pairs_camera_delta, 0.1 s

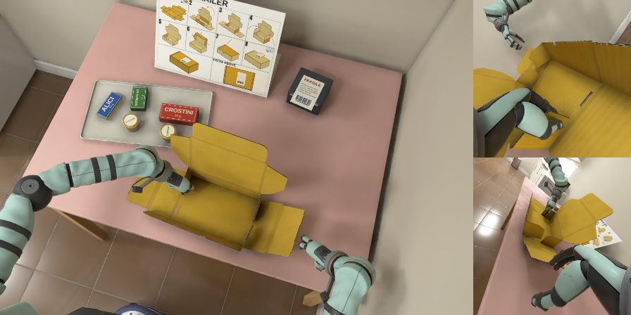R 202 270 1160, -1 37 93, -59 -75 29, 56, tips 13 5 105, 18 74 105, 3 74 105. L -164 100 1333, 5 26 96, -93 -35 14, 0, tips 14 -32 103, 17 -41 104, 4 -41 104. Base. Camera 2080, 0 -38 -93

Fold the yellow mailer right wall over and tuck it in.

R: position x=+6 y=+2 z=+2 rotation rx=-0.6 ry=+0.5 rz=-0.6 grip=+1 thumb thumb_x=+0 thumb_y=+0 thumb_z=+0 index index_x=+0 index_y=+0 index_z=+0 middle middle_x=+0 middle_y=+0 middle_z=+0 | L: position x=-1 y=+3 z=+11 rotation rx=-0.4 ry=-0.3 rz=+0.1 thumb thumb_x=+4 thumb_y=-31 thumb_z=-18 index index_x=-1 index_y=+20 index_z=-11 middle middle_x=+1 middle_y=+11 middle_z=-6
